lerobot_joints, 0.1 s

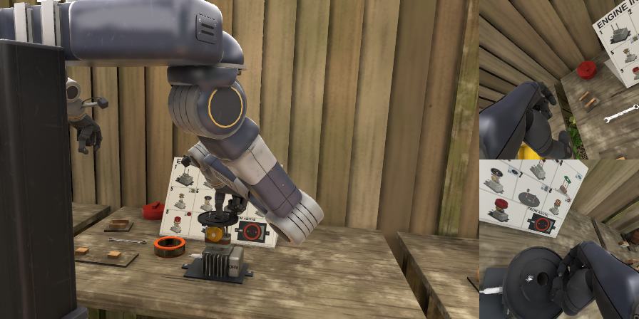R joints 27 42 -83 103 7 -97 76, 465 -64 163, 0 0 -100, 96 -27 -1, 1, tips 18 34 106, 19 55 108, 6 45 63, -10 43 56, -22 42 51. L joints 90 69 -72 111 56 -83 31, 433 427 311, 0 0 -100, -94 -34 0, 33, tips 15 -14 109, 15 -80 110, 6 -43 74, -10 -41 66, -22 -40 59. Torso joints 746. Base. Camera -460 -522 533, 89 41 -18, 43 -90 3
{"right_j1.pos": 27.2, "right_j2.pos": 42.3, "right_j3.pos": -82.9, "right_j4.pos": 103.3, "right_j5.pos": 7.0, "right_j6.pos": -97.0, "right_j7.pos": 75.5, "right_grip.pos": 1, "right_thumb_x.pos": 18.5, "right_thumb_y.pos": 34.4, "right_thumb_z.pos": 106.2, "right_index_x.pos": 18.6, "right_index_y.pos": 54.9, "right_index_z.pos": 108.4, "right_middle_x.pos": 6.5, "right_middle_y.pos": 45.2, "right_middle_z.pos": 62.8, "right_ring_x.pos": -10.5, "right_ring_y.pos": 43.0, "right_ring_z.pos": 55.8, "right_little_x.pos": -22.0, "right_little_y.pos": 41.7, "right_little_z.pos": 50.6, "left_j1.pos": 90.3, "left_j2.pos": 69.3, "left_j3.pos": -71.5, "left_j4.pos": 111.3, "left_j5.pos": 55.8, "left_j6.pos": -82.5, "left_j7.pos": 31.2, "left_grip.pos": 34, "left_thumb_x.pos": 15.1, "left_thumb_y.pos": -14.1, "left_thumb_z.pos": 109.0, "left_index_x.pos": 15.3, "left_index_y.pos": -80.1, "left_index_z.pos": 109.7, "left_middle_x.pos": 6.4, "left_middle_y.pos": -43.4, "left_middle_z.pos": 74.3, "left_ring_x.pos": -10.0, "left_ring_y.pos": -40.6, "left_ring_z.pos": 66.4, "left_little_x.pos": -21.6, "left_little_y.pos": -39.6, "left_little_z.pos": 59.1, "t1.pos": 745.5, "forward.pos": 0.0, "left.pos": 0.0, "turn_left.pos": 0.0}

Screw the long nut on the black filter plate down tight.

{"right_j1.pos": 16.8, "right_j2.pos": 41.6, "right_j3.pos": -76.1, "right_j4.pos": 97.8, "right_j5.pos": 3.2, "right_j6.pos": -108.9, "right_j7.pos": 90.1, "right_grip.pos": 0, "right_thumb_x.pos": 19.0, "right_thumb_y.pos": 44.8, "right_thumb_z.pos": 100.4, "right_index_x.pos": 22.0, "right_index_y.pos": 41.8, "right_index_z.pos": 100.6, "right_middle_x.pos": 6.5, "right_middle_y.pos": 44.5, "right_middle_z.pos": 62.7, "right_ring_x.pos": -10.7, "right_ring_y.pos": 43.3, "right_ring_z.pos": 55.6, "right_little_x.pos": -21.6, "right_little_y.pos": 41.7, "right_little_z.pos": 50.5, "left_j1.pos": 90.3, "left_j2.pos": 69.4, "left_j3.pos": -71.4, "left_j4.pos": 111.5, "left_j5.pos": 55.8, "left_j6.pos": -82.6, "left_j7.pos": 31.3, "left_grip.pos": 34, "left_thumb_x.pos": 15.1, "left_thumb_y.pos": -14.1, "left_thumb_z.pos": 108.9, "left_index_x.pos": 15.2, "left_index_y.pos": -80.1, "left_index_z.pos": 109.7, "left_middle_x.pos": 6.4, "left_middle_y.pos": -43.4, "left_middle_z.pos": 74.4, "left_ring_x.pos": -10.0, "left_ring_y.pos": -40.6, "left_ring_z.pos": 66.5, "left_little_x.pos": -21.4, "left_little_y.pos": -39.6, "left_little_z.pos": 58.7, "t1.pos": 745.4, "forward.pos": 0.1, "left.pos": -0.1, "turn_left.pos": 0.0}
